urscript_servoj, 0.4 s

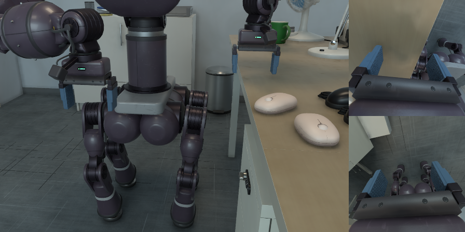R joints 78 34 -57 100 56 -97 74, 625 -10 730, 0 0 -100, 0 -100 0, 94. L joints -48 109 38 138 66 -51 62, 411 381 776, 0 0 -100, 0 -100 0, 94. Torso joints 109. Camera 1290 270 969, -92 -12 -36, -12 99 0
servoj([1.3691, 0.5893, -0.9879, 1.7447, 0.9810, -1.6935, 1.2883]) # right
rq_move(0) # right
servoj([-0.8354, 1.9087, 0.6577, 2.4155, 1.1527, -0.8906, 1.0867]) # left
rq_move(0) # left
set_torso([0.109])

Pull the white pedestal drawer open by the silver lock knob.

servoj([1.3574, 0.5777, -0.9718, 1.7321, 0.9794, -1.6496, 1.2737]) # right
servoj([-0.8194, 1.9200, 0.6711, 2.4097, 1.1843, -0.9026, 1.0811]) # left
